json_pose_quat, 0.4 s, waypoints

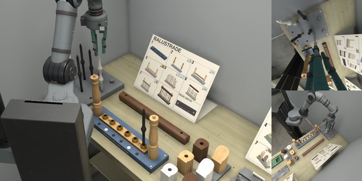R 569 -35 1142, -2 1 -100, 94 -34 -2, 32. Base. Camera -885 -385 2083, 78 9 -63, 11 -99 -1
{"arm": {"position": [0.569, -0.035, 1.142], "rotation": [0.007, -0.820, -0.572, 0.005], "gripper": 0.032}, "base": [0.000, 0.000, 0.000]}

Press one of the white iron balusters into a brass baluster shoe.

{"arm": {"position": [0.570, -0.035, 1.137], "rotation": [0.006, -0.820, -0.572, 0.000]}}
